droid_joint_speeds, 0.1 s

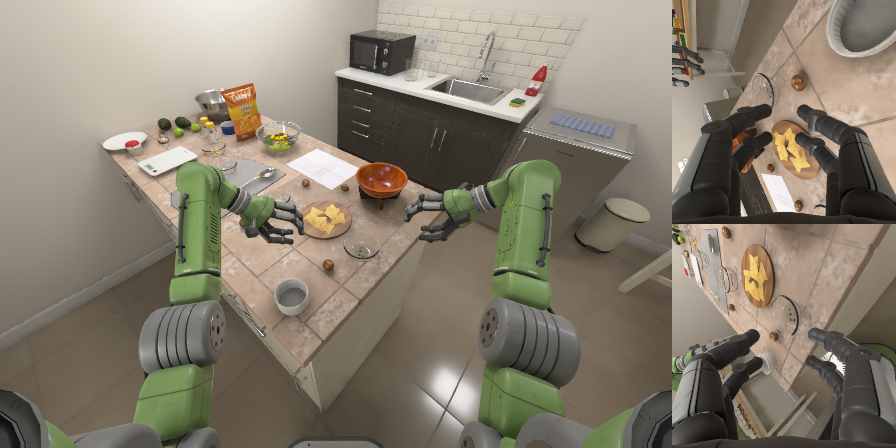R joints 23 9 88 15 99 -136 156, 590 -216 177, 25 66 -71, -25 -66 -71, 53, tips 18 -35 147, 18 35 146, -18 34 147, -18 -35 146. L joints 11 8 80 26 100 -138 -22, 585 115 152, 10 -69 -71, -10 71 -70, 28, tips 19 22 147, 18 -22 147, -18 -21 147, -18 22 147. Torso joints 707. Base. Head 0 45. Camera 114 2 647, 71 0 -70, 0 -100 0

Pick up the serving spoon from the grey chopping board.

[0.00, 0.00, 0.00, 0.00, 0.00, 0.00, 0.00, 0.57, 0.000, 0.000, 0.000, 0.000, 0.000, 0.000, 0.000, 0.000, 0.000, 0.000, 0.000, 0.000, 0.00, 0.00, 0.00, 0.00, 0.00, 0.00, 0.00, 0.78, 0.000, 0.000, 0.000, 0.000, 0.000, 0.000, 0.000, 0.000, 0.000, 0.000, 0.000, 0.000, 0.000, -0.082, 0.196, -0.19, 0.00, 0.00]
